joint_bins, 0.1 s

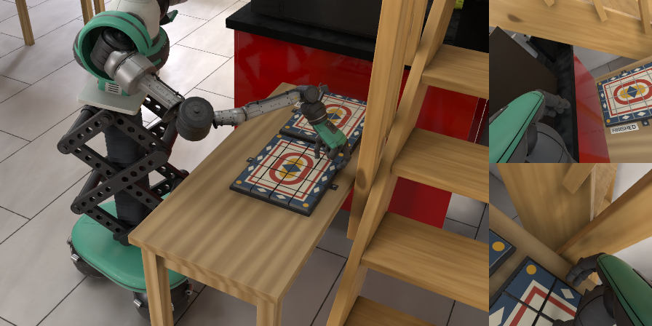R joints 69 26 -59 69 32 -77 56, 668 -176 44, -10 1 -99, 94 -33 -10, 57, tips 14 10 124, 23 82 125, 6 82 126, -10 43 56, -22 42 51. L joints 85 61 -33 114 72 -107 39, 479 275 382, 0 0 -100, -100 0 0, 96, tips 15 12 123, 21 -106 124, 4 -106 125, -13 -107 122, -28 -104 102. Torso joints 211. Camera 625 -1619 1081, -12 79 -60, 99 15 1

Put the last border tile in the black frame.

128 133 130 137 130 123 128 208 128 124 128 128 132 128 128 133 127 128 128 128 128 129 128 128 128 128 128 128 128 128 255 128 128 128 128 128 128 128 128 128 128 128 128 128 128 128 128
